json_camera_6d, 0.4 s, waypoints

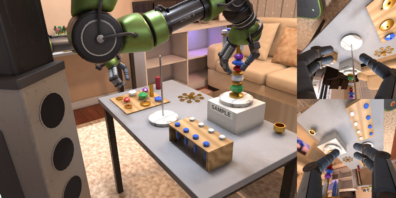R 270 -98 756, 2 74 67, -99 12 -9, 31, tips 0 -24 146, 12 24 147, -12 24 147. L -103 -72 1087, 48 84 27, 27 -43 86, 53, tips 0 36 133, 12 -35 134, -12 -35 134. Base. Camera 538, -7 -92 -39
{"right": {"position": [0.270, -0.098, 0.756], "rotation": [0.148, 0.664, -0.733, -0.989, 0.116, -0.095], "gripper": 0.031, "thumb": [0.000, -0.024, 0.146], "index": [0.012, 0.024, 0.147], "middle": [-0.012, 0.024, 0.147]}, "left": {"position": [-0.103, -0.072, 1.087], "rotation": [-0.835, 0.341, 0.433, 0.271, -0.430, 0.861], "gripper": 0.053, "thumb": [0.000, 0.036, 0.133], "index": [0.012, -0.035, 0.134], "middle": [-0.012, -0.035, 0.134]}, "base": [0.000, 0.000, 0.000]}

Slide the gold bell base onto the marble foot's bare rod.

{"right": {"position": [0.271, -0.097, 0.752], "rotation": [0.148, 0.668, -0.729, -0.989, 0.116, -0.095], "gripper": 0.031, "thumb": [0.000, -0.025, 0.146], "index": [0.012, 0.024, 0.146], "middle": [-0.012, 0.024, 0.146]}, "left": {"position": [-0.102, -0.072, 1.082], "rotation": [-0.836, 0.338, 0.433, 0.271, -0.433, 0.860], "gripper": 0.054, "thumb": [0.000, 0.036, 0.133], "index": [0.012, -0.035, 0.134], "middle": [-0.012, -0.035, 0.134]}, "base": [0.033, 0.021, -0.043]}
